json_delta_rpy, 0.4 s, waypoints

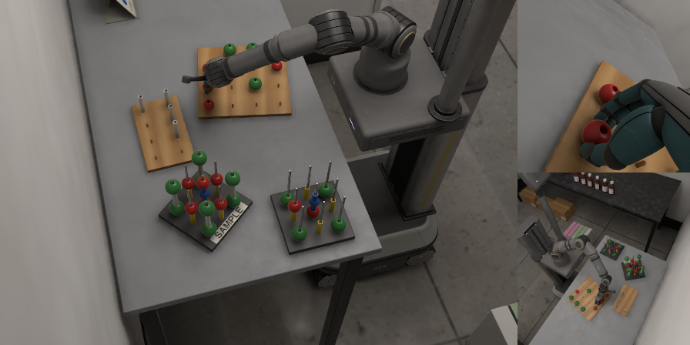R 517 -127 31, 19 -7 -98, -34 -94 0, 26, tips 13 20 104, 18 59 105, 3 59 105. Base. Camera 718 1083 1484, -15 -52 -84, -96 27 1

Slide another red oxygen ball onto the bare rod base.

{"arm": {"position": {"x": -8.0, "y": 21.9, "z": 42.5}, "rotation": {"roll": 0.0, "pitch": 0.0, "yaw": 2.1}, "grip": 0.13, "thumb": {"thumb_x": 0.8, "thumb_y": 12.8, "thumb_z": -2.9}, "index": {"index_x": -0.3, "index_y": -9.5, "index_z": -1.7}, "middle": {"middle_x": 1.0, "middle_y": -5.9, "middle_z": -0.9}}, "base": {"forward": 0.0, "left": 0.2, "turn_left": 0.0}}
